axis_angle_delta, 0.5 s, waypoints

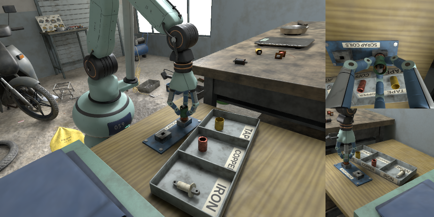R 424 42 65, -1 0 -100, 51 86 -1, 25, tips 0 -20 147, 18 11 147, -18 11 146. Base. Camera 805 -426 407, -64 61 -48, 72 69 -8

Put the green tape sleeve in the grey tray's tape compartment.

position: 0.5 0.2 6.0; gripper: 1.1; thumb: 0.0 1.2 -0.5; index: -1.4 -0.9 -0.7; middle: 1.3 -0.7 -0.6
base: 0.0 0.0 0.0
